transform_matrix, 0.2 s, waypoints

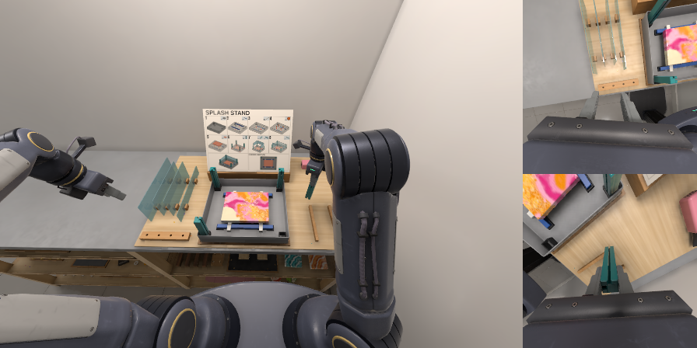R 511 -213 199, -4 -8 -100, 85 -53 1, 24. L 368 448 302, 25 -6 -97, -26 -97 0, 40. Base. Head 0 47. Camera 52 1 731, 68 0 -73, 0 -100 0
right matrix: 0.527 0.849 -0.042 0.511 0.845 -0.529 -0.079 -0.213 -0.089 0.006 -0.996 0.199; gripper: 0.024
left matrix: 0.933 -0.258 0.250 0.368 -0.250 -0.966 -0.065 0.448 0.259 -0.002 -0.966 0.302; gripper: 0.040
base: 0.000 0.000 0.000
head: -0.001 0.820

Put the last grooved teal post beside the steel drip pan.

right matrix: 0.658 0.750 -0.063 0.485 0.747 -0.661 -0.071 -0.192 -0.095 -0.001 -0.995 0.204; gripper: 0.000
left matrix: 0.933 -0.258 0.251 0.368 -0.250 -0.966 -0.065 0.447 0.259 -0.002 -0.966 0.302
